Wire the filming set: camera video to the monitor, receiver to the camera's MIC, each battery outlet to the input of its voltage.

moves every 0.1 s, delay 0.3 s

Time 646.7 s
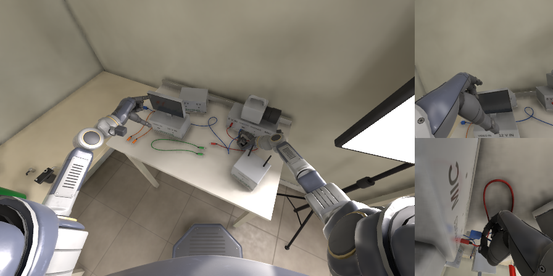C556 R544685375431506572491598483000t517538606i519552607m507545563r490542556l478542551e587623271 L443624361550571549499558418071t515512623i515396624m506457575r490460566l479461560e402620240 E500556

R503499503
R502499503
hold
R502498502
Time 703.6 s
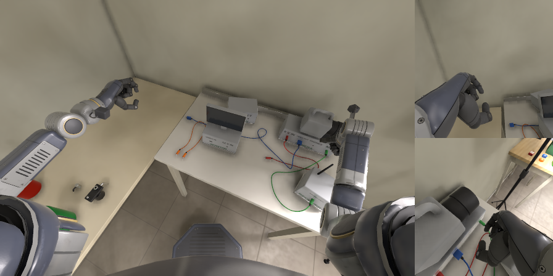C556 R637661345478588542594531484012t517528606i517566608m507544574r490541566l478539559e591626258 L439606362550571550500557418012t517472607i518434608m506457574r490460566l479461560e380590244 E500556

R477478504501485492500
R477483505501484492500
R477489504501484492500
R477492504501485492500
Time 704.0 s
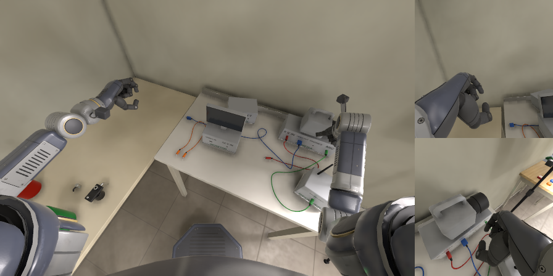C556 R626648347481591537598518507012t517528606i517566608m507544574r490541566l478539559e590627256 L439606362550571550500557418012t517472607i518434608m506457574r490460566l479461560e380590245 E500556

R478492504501485492500e497503494
R477491504501485492500e499502494
R477491504501485492500
R477492504503484493500
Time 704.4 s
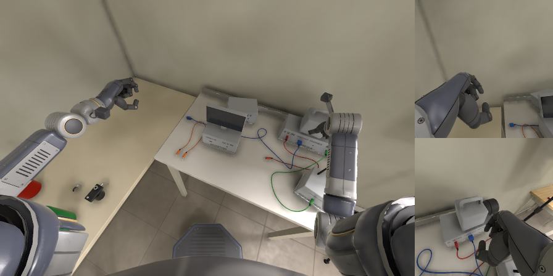C556 R618644349484593534596507528012t517528606i517566608m507544574r490541566l478539559e587629254 L439606362550571550500557418012t517472607i518434608m506457574r490460566l479461560e380590244 E500556

R477493503505484495500
R478493503506485496500
R479493503508485498500
R479492503509485499500
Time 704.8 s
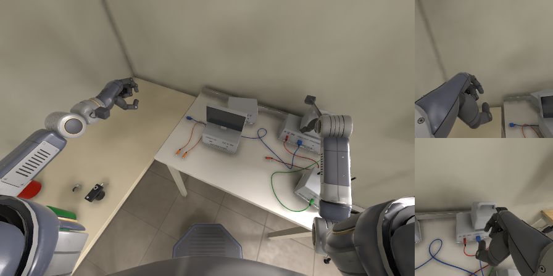C556 R606640352487593533585493553012t517528606i517566608m507544574r490541566l478539559e585630251 L439606362550571550500557418012t517472607i518434608m506457574r490460566l479461560e380590244 E500556

R478492502509485499500
R478493502508485498500
R479492503508485498500e495502491
R479493503509484499500e497501492
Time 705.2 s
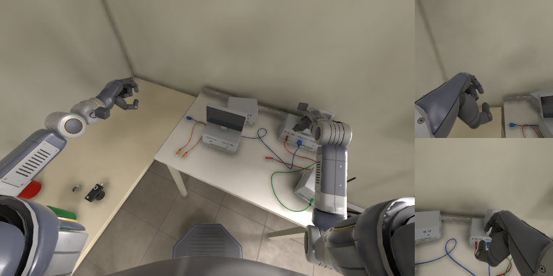C556 R596636354482589541570483569012t517528606i517566608m507544574r490541566l478539559e580633246 L439606362550571550500557418012t517472607i518434608m506457574r490460566l479461560e380590245 E500556

R479493503509484499500
R479492503509485499500
R479492503508485499500
R479493503508485499500
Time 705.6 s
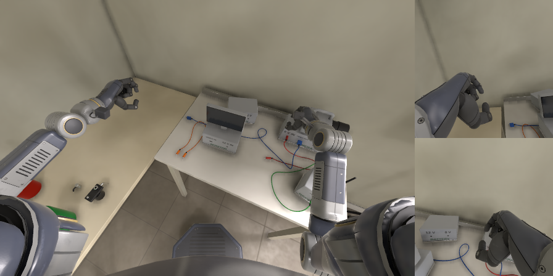C556 R586633356474584547551471581012t517528606i517566608m507544574r490541566l478539559e576634242 L439606362550571550500557418012t517472607i518434608m506457574r490460566l479461560e380590245 E500556

R479493504509485498500
R479493504509485498500
R479493503509484499500
R479492503508484499500e518493502
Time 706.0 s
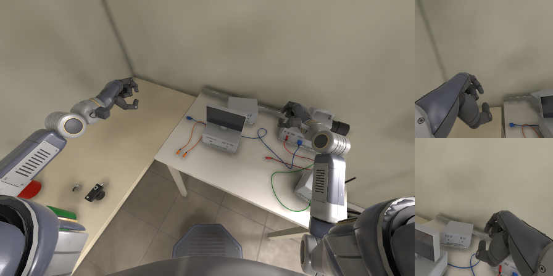C556 R577630358465580550533461586012t517528606i517566608m507544574r490541566l478539559e576634241 L439606362550571550500557418012t517472607i518434608m506457574r490460566l479461560e380590245 E500556

R480492503508486499500e519493504
R485494502507489499500e513495504
R491496501504493499500
R495497500502496500500
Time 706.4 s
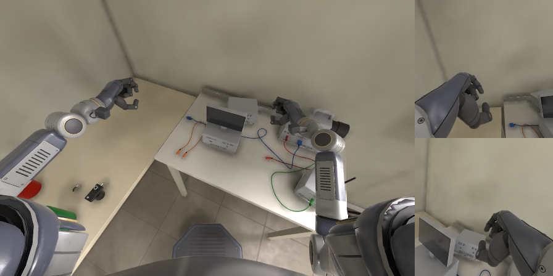C556 R566626360454574550509448585012t517528606i517566608m507544574r490541566l478539559e581633241 L439606362550571550500557418012t517472607i518434608m506457574r490460566l479461560e380590245 E500556

R499499499
hold
hold
hold
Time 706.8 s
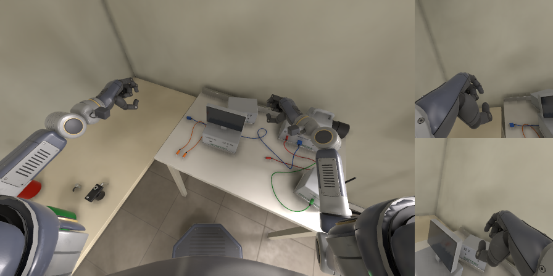C556 R562625361450571550500443582012t517528606i517566608m507544574r490541566l478539559e585631242 L439606362550571550500557418012t517472607i518434608m506457574r490460566l479461560e380590245 E500556

B501500500
B506502493
B516506481
B527510468
B537513456
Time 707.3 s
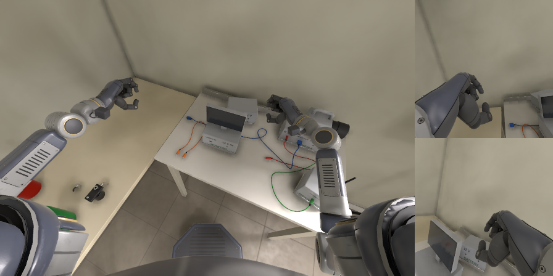C556 R562625361450571550501443582012t517528606i517566608m507544574r490541566l478539559e585631242 L439606362550571550500557418012t517472607i518434608m506457574r490460566l479461560e380590245 E500556

B545515447
B550517441
B552517438
B552517438
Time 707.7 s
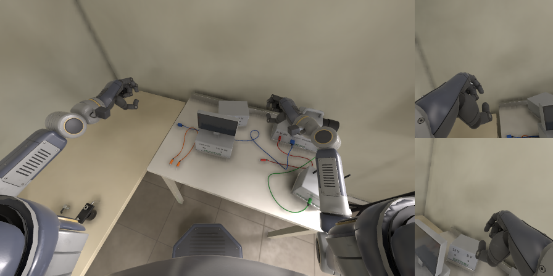C556 R562625362450571550501443582012t517528606i517566608m507544574r490541566l478539559e586631243 L439606362550571550500558418012t517472607i518434608m506457574r490460566l479461560e380590241 E500556

B549516441
B544515446
B537512455
B528510466
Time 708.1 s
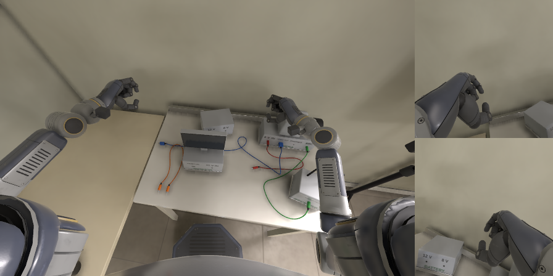C556 R562625361450571549501443582012t517528606i517566608m507544574r490541566l478539559e586631241 L440607362550571549500557418012t517472607i518434608m506457574r490460566l479461560e381590239 E500556

B518506478
hold
hold
hold
